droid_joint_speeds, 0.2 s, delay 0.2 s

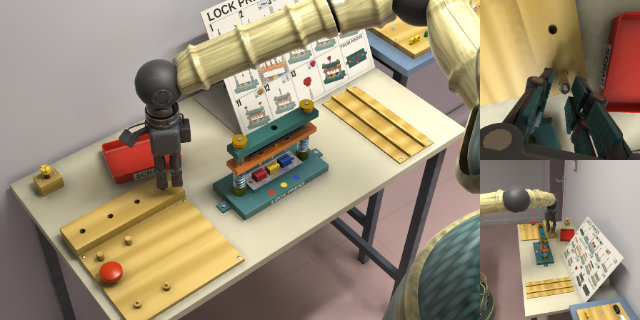R joints 105 21 65 91 104 71 4, 783 15 71, 0 0 -100, 87 -49 0, 26. Torso joints 576. Base. Camera -97 509 1117, 56 -43 -71, -61 -79 0

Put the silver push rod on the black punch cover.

[0.00, 0.00, 0.00, 0.00, 0.00, 0.00, 0.00, 0.94, 0.000, 0.000, 0.000, 0.00]
